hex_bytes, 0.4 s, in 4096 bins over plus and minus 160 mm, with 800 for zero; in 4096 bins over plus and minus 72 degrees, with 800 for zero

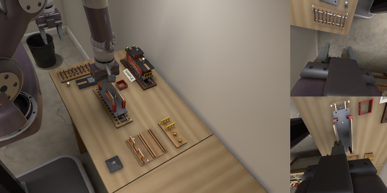R -93 640 599, -1 100 -1, 84 1 54, 2. L -347 591 828, 0 100 -1, -84 0 -54, 57. Base. Camera 1563, 7 75 66, 100 -10 0

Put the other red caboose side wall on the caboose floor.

803800876800800800FFF80080080080080080063C800800800
